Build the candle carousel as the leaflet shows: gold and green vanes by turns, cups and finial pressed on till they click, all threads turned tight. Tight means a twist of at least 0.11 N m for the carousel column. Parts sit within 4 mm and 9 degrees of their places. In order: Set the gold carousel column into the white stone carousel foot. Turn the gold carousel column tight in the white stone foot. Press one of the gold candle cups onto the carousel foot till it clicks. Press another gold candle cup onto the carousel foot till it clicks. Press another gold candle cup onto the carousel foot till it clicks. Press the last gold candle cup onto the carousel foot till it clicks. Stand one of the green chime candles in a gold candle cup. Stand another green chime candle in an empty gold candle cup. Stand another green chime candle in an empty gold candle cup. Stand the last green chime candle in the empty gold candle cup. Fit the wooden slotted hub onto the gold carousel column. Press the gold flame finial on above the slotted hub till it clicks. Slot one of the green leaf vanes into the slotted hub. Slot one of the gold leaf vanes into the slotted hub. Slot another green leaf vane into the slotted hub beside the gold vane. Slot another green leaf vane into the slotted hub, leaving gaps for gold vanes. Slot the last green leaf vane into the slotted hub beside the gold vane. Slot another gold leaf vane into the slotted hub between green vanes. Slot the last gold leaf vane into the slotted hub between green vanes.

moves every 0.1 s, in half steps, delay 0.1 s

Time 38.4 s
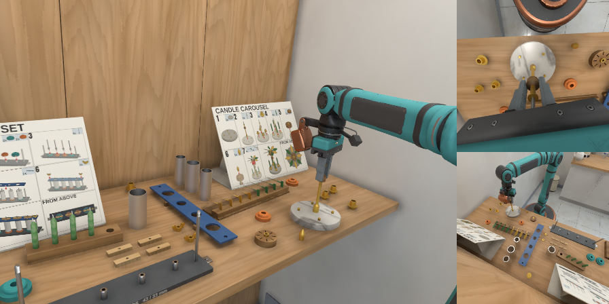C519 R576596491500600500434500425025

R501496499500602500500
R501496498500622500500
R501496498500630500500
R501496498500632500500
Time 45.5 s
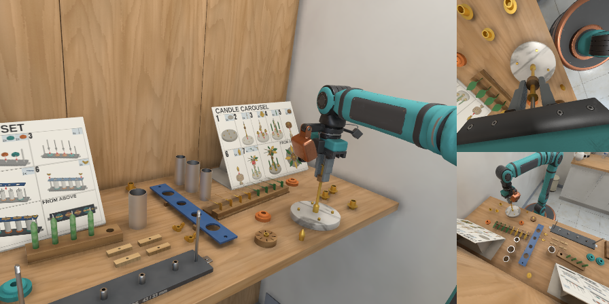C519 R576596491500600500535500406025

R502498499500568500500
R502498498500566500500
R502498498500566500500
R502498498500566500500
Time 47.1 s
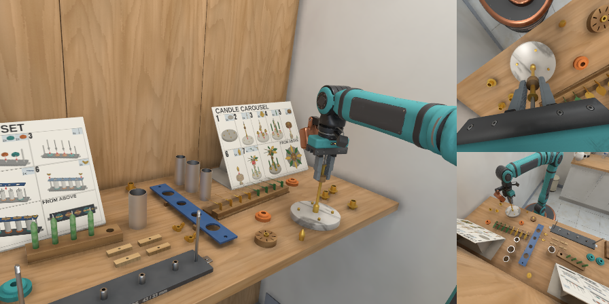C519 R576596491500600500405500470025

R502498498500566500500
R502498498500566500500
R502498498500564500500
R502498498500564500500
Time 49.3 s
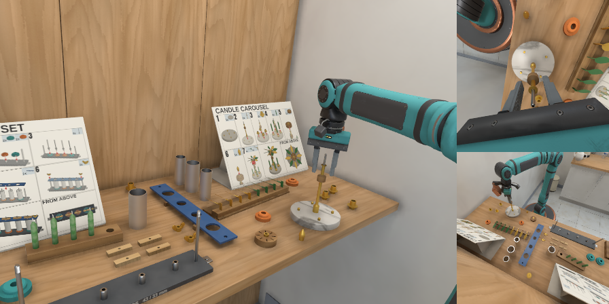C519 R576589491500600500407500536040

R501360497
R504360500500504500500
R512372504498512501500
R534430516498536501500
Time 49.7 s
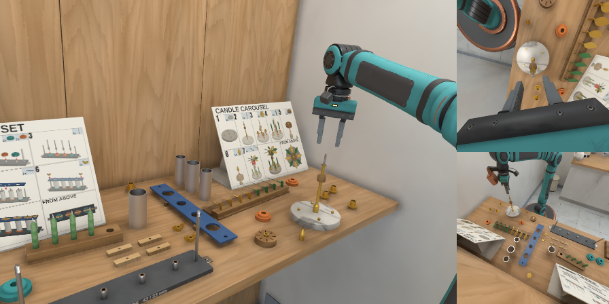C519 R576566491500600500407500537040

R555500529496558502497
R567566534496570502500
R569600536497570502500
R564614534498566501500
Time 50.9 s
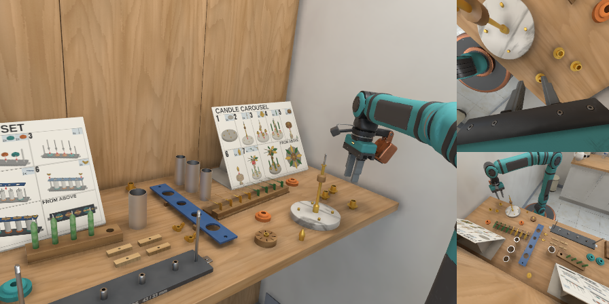C519 R606603508494600499489500599034

R538568519500538500500
R523536509502522500500
hold
R502500500
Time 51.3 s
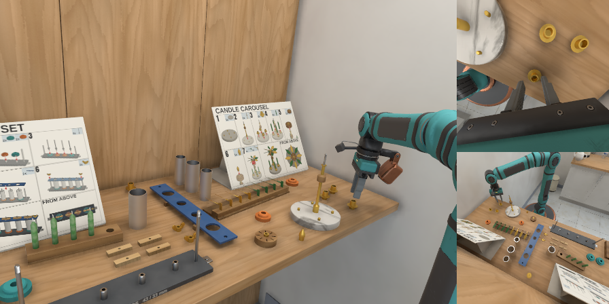C519 R613617512493600500515501599034

hold
hold
hold
hold
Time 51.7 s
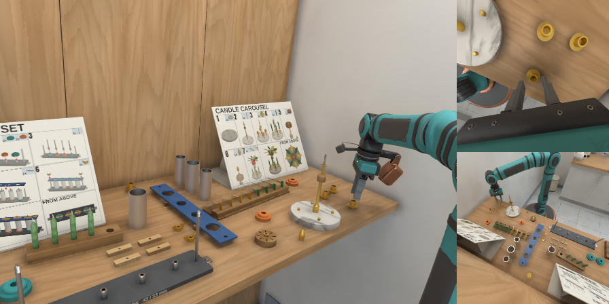C519 R613617513493600501516500599034

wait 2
R500512498
R500528500
R500542500
R500542498
R499528496
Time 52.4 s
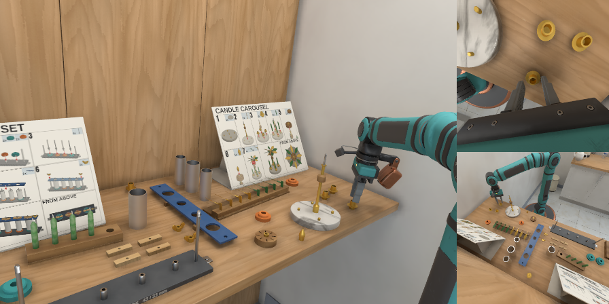C519 R613621513493600501516500599034

hold
hold
hold
R500498498500500500466
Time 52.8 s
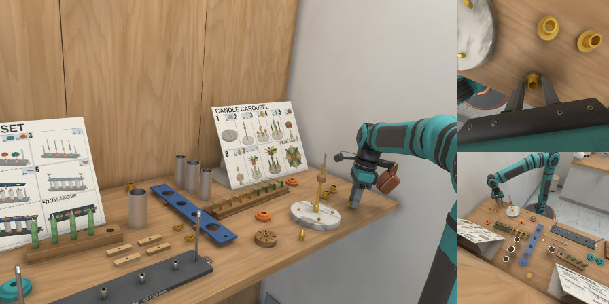C519 R613625513493600501516500599034

hold
hold
R502498498
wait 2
R500480498
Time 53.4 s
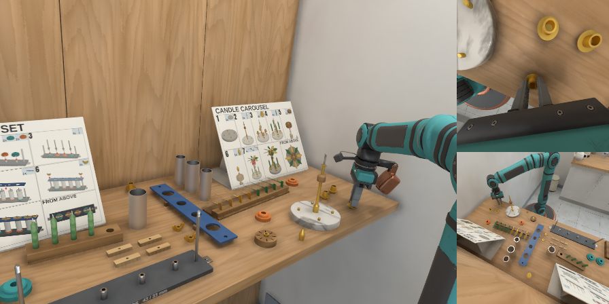C519 R613625513493600501516500599017

R497456494500502500500
R485424484500508500500
R468408467500514500500
R443426445502526500500
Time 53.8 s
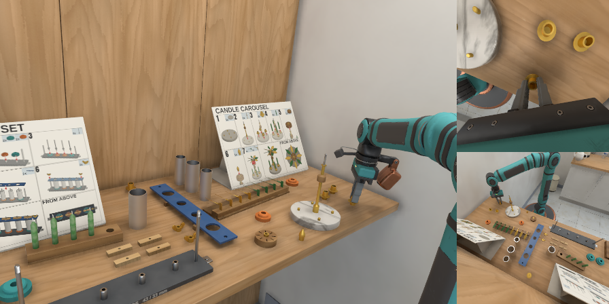C519 R612619512493600501518500598017

R424458426500536500500
R411498415500542500500
R411516415501542502500
R425524428501536502500
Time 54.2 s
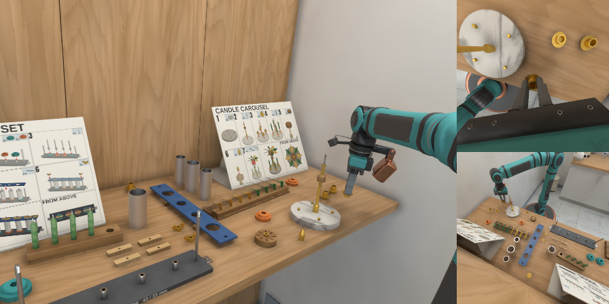C519 R601610501494600503536499593017

R444518445499526503500
R468512469498514501500
hold
hold
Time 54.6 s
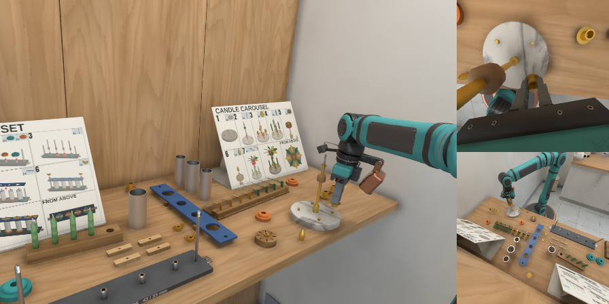C519 R589614491494600504552499585017

hold
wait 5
R502504496
R502510496
R502514496498500501500
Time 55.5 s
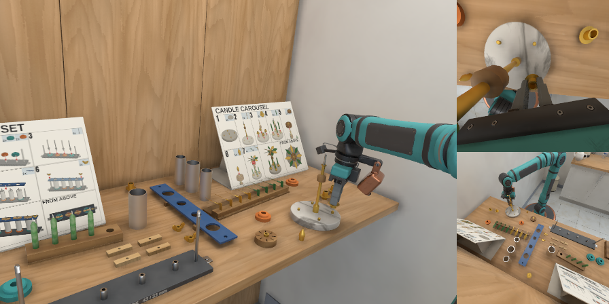C519 R589614491494600504552500585017

R501512497
R502510499
R502508499
R502510499
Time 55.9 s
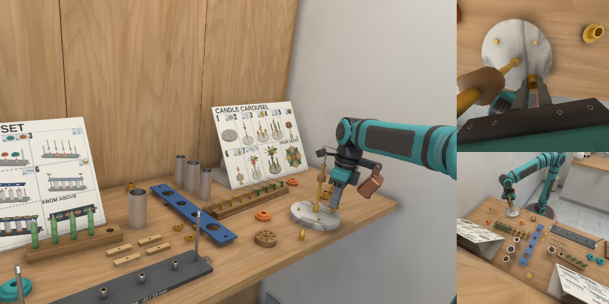C519 R589617491494600503552501585017

R501512497
R499516498
R499516498
R501518497
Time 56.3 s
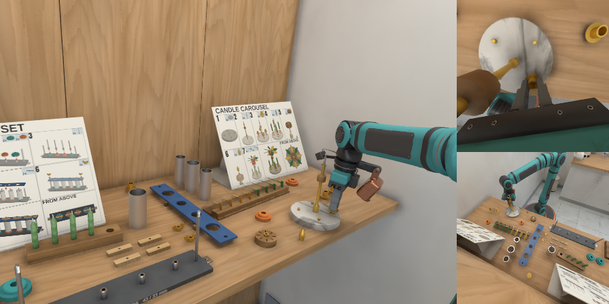C519 R589619491494600503552501585017

R499522498
hold
hold
hold
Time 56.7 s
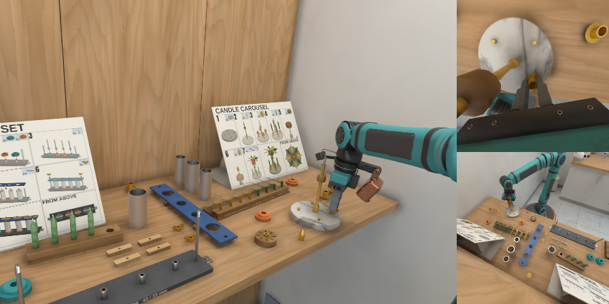C519 R589619491494600504552500585017

R501520497
hold
R501524497
R501530497
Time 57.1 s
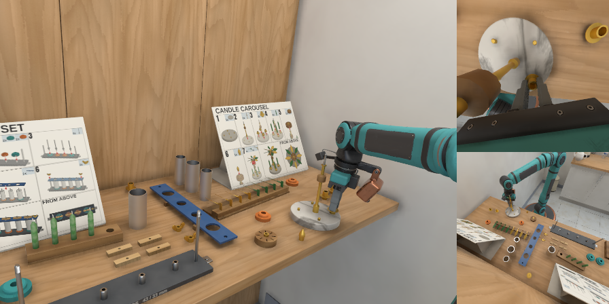C519 R589619491494600504552500585017

hold
hold
R499526498
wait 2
R501514497
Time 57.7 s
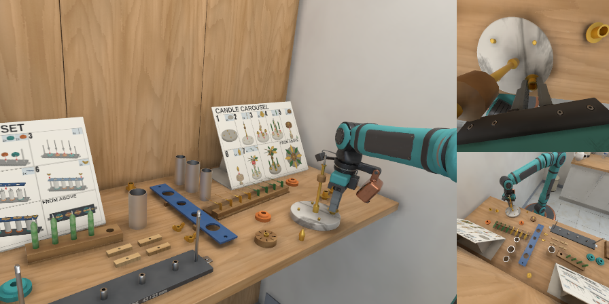C519 R589620491494600504552500585017

R501502497
R501498497
R501494497
hold
hold
R501498497500500500500
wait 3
R501498497500500500515
hold
hold
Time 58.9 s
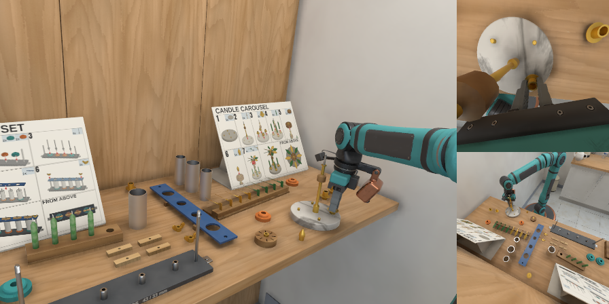C519 R589620491494600504552500585028

R502498499
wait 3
R501478497
R501454497
R500420500
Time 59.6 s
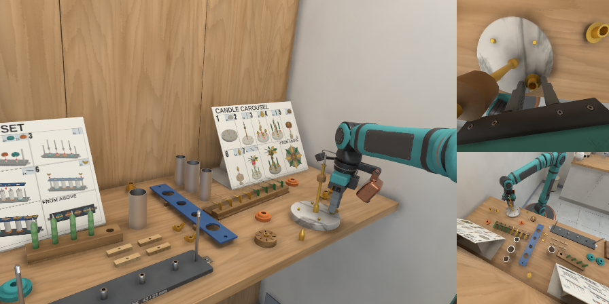C519 R589619491494600503552500585032

R501398506500498500500
R511396529500490500500
R520412556500480500500
R527456586500470500500
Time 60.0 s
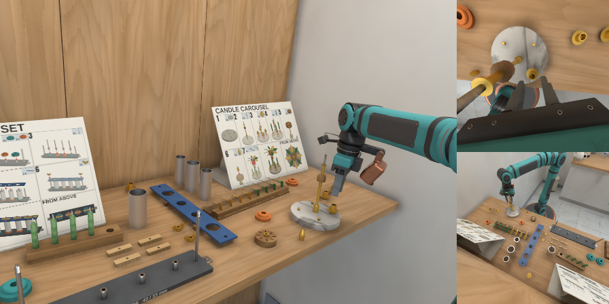C519 R590604492494600504551500586032

R531500604500464500500
R534534610500462500500
R533550610500462500500
R534554609501462502500
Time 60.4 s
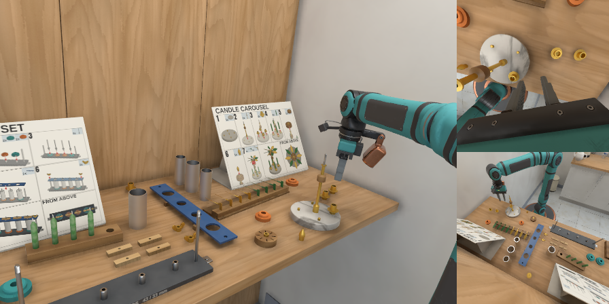C519 R594601508494600502533500594032

R533554607502462499500
R534552607502464500500
R533548600502466500500
R527540584502472500500
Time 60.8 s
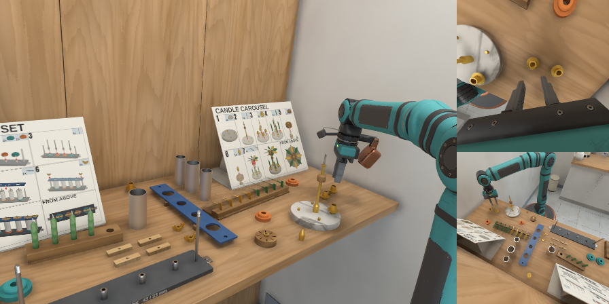C519 R600610528493600500511501599032

R519530561502478500500
R510514532
hold
R502498500
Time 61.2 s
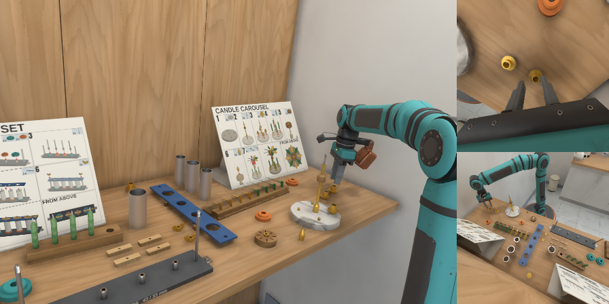C519 R604617540493600499496500600032

hold
hold
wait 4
R500512500
R500528500
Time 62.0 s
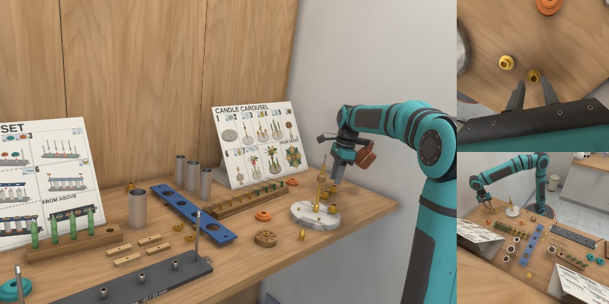C519 R604617541493600500496500600032

R500542502
R500542500
R500528498
hold
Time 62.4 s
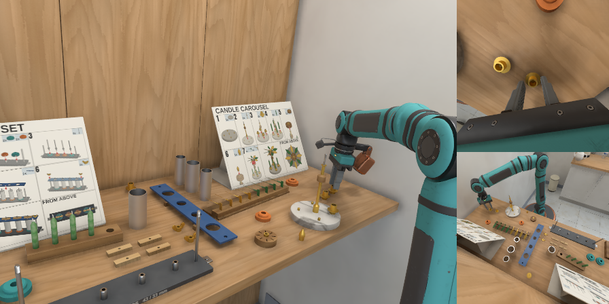C519 R604623541493600500496500600032

hold
hold
R502498498500498500468
hold
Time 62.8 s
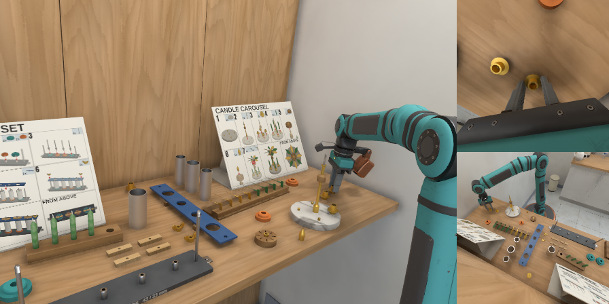C519 R604625541493600500496500600032

hold
hold
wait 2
R498476496
R496454494500498500500
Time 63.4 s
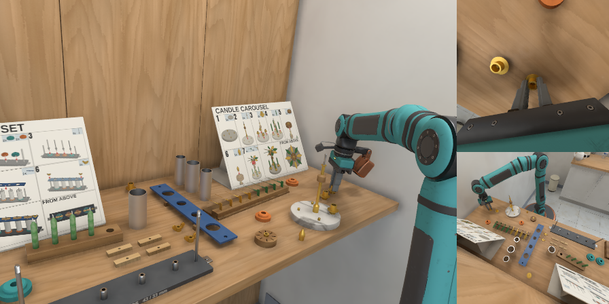C519 R604625541493600500495500600017

R487420479500488500500
R474406461500472500500
R451422430500450500500
R432452408500434500500
